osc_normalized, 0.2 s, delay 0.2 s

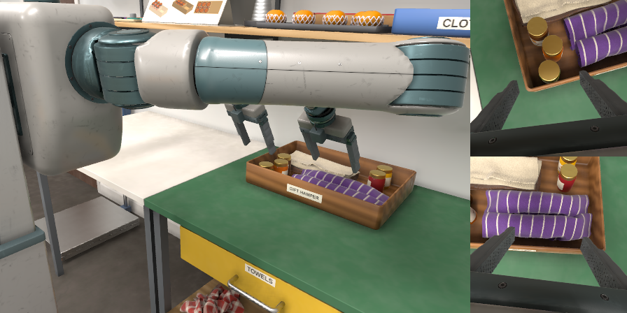R 618 -374 165, 56 -5 -83, -9 -100 0, 113. L 618 -115 149, 44 -8 -89, -15 -99 2, 104. Base. Camera -284 -737 529, 73 58 -36, 63 -78 3

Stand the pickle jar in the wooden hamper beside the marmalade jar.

[-0.065, 0.004, 0.070, -0.017, -0.059, 0.026, -1.00, -0.112, 0.027, 0.105, -0.033, -0.177, -0.085, -1.00, 0.000, 0.000, 0.000]
